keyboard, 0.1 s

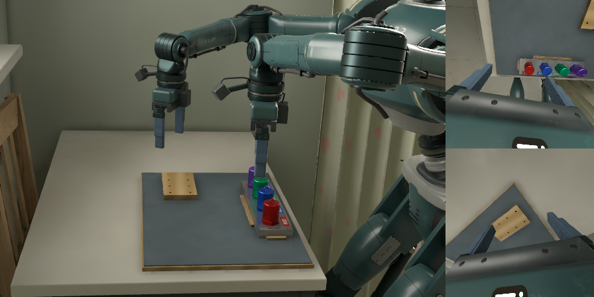R -100 504 1500, 0 100 0, 31 0 95, 110. L 93 441 1196, 0 100 0, 5 0 100, 110. Base. Camera 622, 2 33 94, 100 -5 0

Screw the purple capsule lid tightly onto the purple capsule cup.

esc
